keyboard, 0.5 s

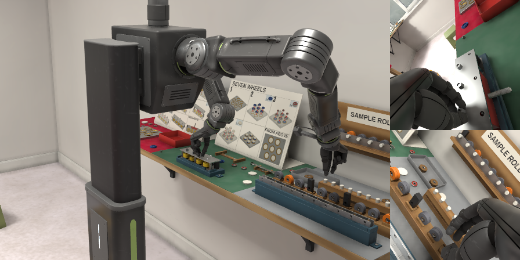R 397 489 1331, 0 100 0, 60 0 80, 16, tips 12 25 104, 20 54 105, 5 54 106, -8 33 55, -18 33 50. L 25 573 1744, -1 100 0, 86 0 -51, 2, tips 14 -31 105, 20 -47 105, 5 -45 105, -8 -35 47, -18 -35 43. Base. Camera 640, 0 27 96, 100 -1 0

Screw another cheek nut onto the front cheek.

L> r3 q8 z4 thumb 0 14 4 index 1 -4 0 middle 0 -6 2
